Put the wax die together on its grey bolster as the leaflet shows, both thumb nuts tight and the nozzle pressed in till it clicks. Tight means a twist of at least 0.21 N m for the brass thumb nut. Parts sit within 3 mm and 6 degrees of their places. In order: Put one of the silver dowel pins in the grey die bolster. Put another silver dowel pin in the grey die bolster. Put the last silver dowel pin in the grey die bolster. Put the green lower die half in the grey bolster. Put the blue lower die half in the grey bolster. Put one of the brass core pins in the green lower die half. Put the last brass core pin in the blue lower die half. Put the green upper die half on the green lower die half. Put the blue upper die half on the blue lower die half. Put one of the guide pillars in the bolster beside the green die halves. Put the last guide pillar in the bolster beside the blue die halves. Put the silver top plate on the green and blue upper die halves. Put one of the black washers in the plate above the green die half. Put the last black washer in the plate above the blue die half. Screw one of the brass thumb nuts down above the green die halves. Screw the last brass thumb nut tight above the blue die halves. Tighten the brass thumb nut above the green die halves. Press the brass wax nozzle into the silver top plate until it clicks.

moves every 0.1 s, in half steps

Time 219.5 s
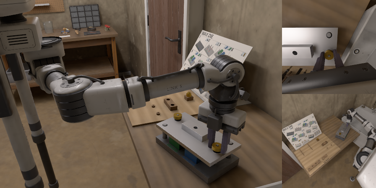C525 R547609380501600501572500430027e458561372

R496500500500618500500e499498498
R496500500500618500500
R496500500500618500500e499496498
R496500500501618502500
R494500501501620502500e497494499
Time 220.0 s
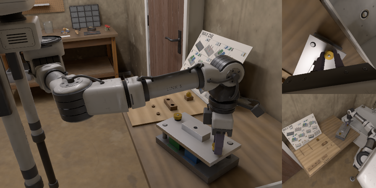C525 R547609380501600500466501406028e458561372

R495500503501620502500
R498500501500622500500e500494500
R500502500500622500500
R499502498500620500500e497494499
R499500498500620500500
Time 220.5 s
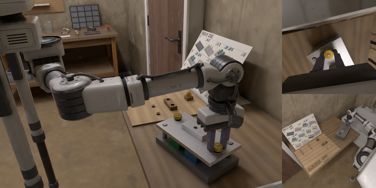C525 R547609381500600501401501483030e458560372

R499500498500612500500e500494500
R499500498500574500500
R496500497500530500500
R497500499
hold
R497500499500508500500
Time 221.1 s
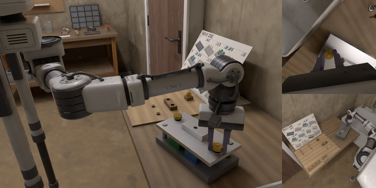C525 R547609380501600500404501527027e458559372

R497500499500550500500
R497500499500588500500e497494499
R497500499501572502500
R497500499501532502500
R498500501
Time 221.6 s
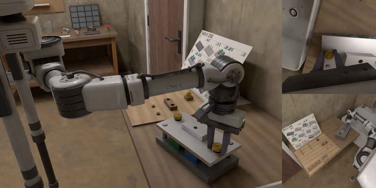C525 R547609380500600501424500565029e458559372

R498500501500502500500
hold
R498500501500500500515
R498500501500500500511
hold
hold
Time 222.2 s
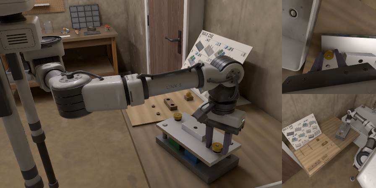C525 R547609380500600501425500566040e458559372

hold
hold
R500498500
R501486502
R501470502500498500500
R498460505500488500500
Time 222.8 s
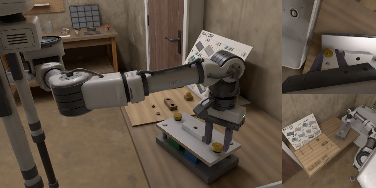C525 R547605381500600501424500565040e458557372

R496458509500476500500
R490466516500454500500e493480499
R487478522500434500500e489486497
R485488528500424500500e491494496
R486492530500424500500
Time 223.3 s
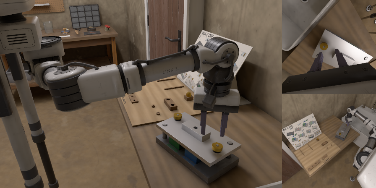C525 R544599386501600500402501519040e456554372

R485496528500424500500
R484500526500422500500
R485500528500422500500e493506495
R485500528501424502500e496502497
R485500528501424502500e496504497
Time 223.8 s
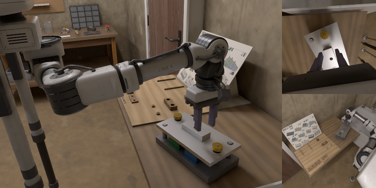C525 R540598393501600501412501452040e454555371

R485502528500424500500e496504497
R488500529500424500500e496506497
R485500528500424500500e499506498
R485500528500422500500e499506498
R485500528500422500500e496508497
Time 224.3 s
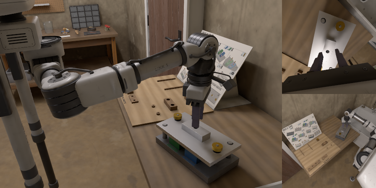C525 R537598401501600500463501407040e453557370

R485500528500424500500e503506501
R485500528500424500500e503506501
R485500528500424500500e503504501
R485498528500424500500e503500501
R485500528500422500500e496480500
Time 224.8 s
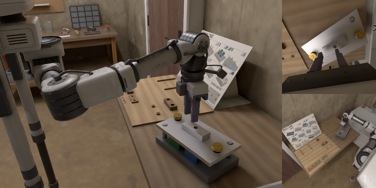C525 R533598408501600501530500405040e453558370

R485500528500422500500e493476499
R484500526500424500500e501490502
R484500526500424500500e503504501
R485502528500424500500e505510502
R485502528500424500500e505510502
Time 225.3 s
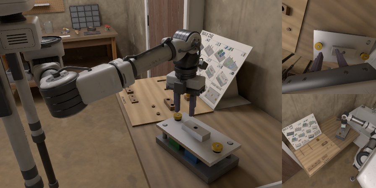C525 R529598415501600501584500446040e453556370

R485502528500422500500e505510502
R487504527500422500500e505510502
R485510528500424500500
R487518527500428500500
R489524522500444500500
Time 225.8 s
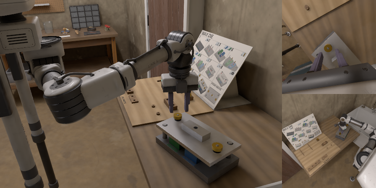C525 R526601422501600501600499510040e454560370

R494528514500464500500
R496528506500482500500
R498526501e496508497
R500522500
R500520500499500498460
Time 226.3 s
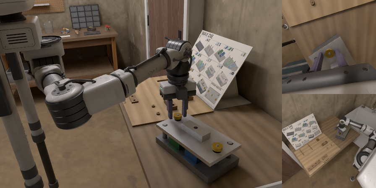C525 R525608423501600501598499521040e454564370

R500514500
hold
hold
hold
hold
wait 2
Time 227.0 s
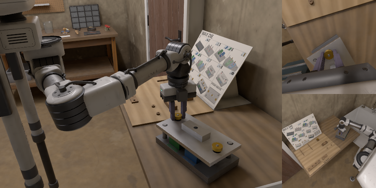C525 R526609424502600501598498521027e454565370

R495500498501544502500
R495500498501588502500e501490502
R495500498501610502500
R496500500501612502500e497488499
R497500499501614502500
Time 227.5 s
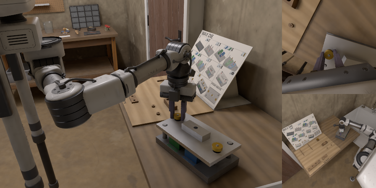C525 R526609424502600500584499446027e454563370

R497500499503612501500e497488499
R496500497503612501500
R496500497503612501500
R496500497503614501500e497494499
R496500497503612501500
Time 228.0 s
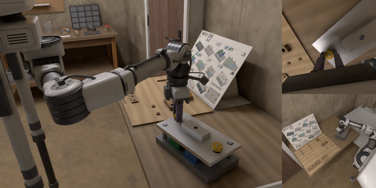C525 R526609424502600500501500400027e454561370

R496500497503612501500e498486501
R496500497503606501500
R496500497501570502500
hold
R496500497501506502500
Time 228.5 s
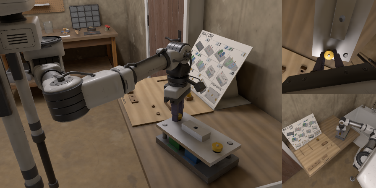C525 R526609424501600500445501417027e454559370

hold
R496500497501510502500
R496500497501550502500e495486498
R496500497503586501500
R496500497503570501500
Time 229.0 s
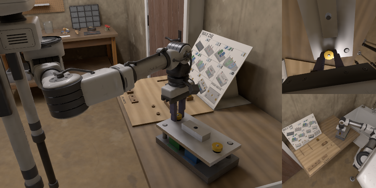C525 R526609424501600500418501443027e453557370

R496500497501532502500
hold
hold
R496500497500550500500e495490498
R496500497500592500500
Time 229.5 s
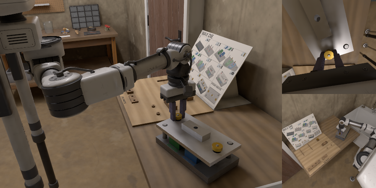C525 R526609424501600500405501468027e453556370

R496500497500576500500
R495500496500534500500
hold
hold
R495500496501504502514
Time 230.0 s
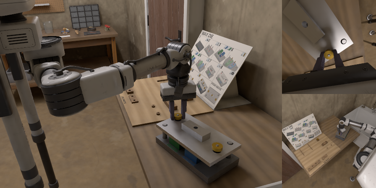C525 R526609424501600501401502489027e453556370

R495500496501504502513
hold
hold
R500498500
R500486500
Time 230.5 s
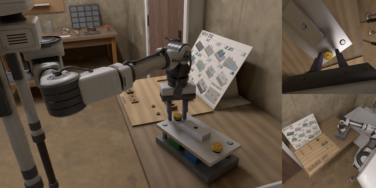C525 R525609423501600501400501491040e452556370

R501472502
R505462509e506474508
R507460523500498500500
R517466550500496500500
R524476578500494500500
